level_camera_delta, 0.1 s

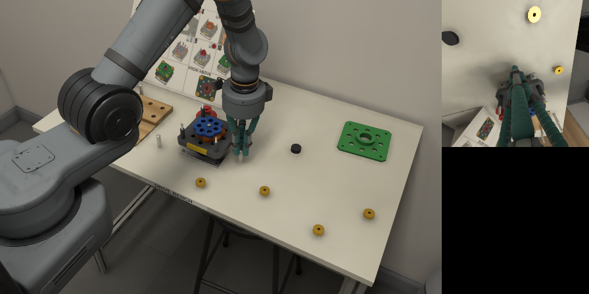R 54 734 766, 0 100 0, -6 0 -100, 11. Base. Camera 781, 0 69 73, 100 0 0

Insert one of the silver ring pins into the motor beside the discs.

R499488500500500500497
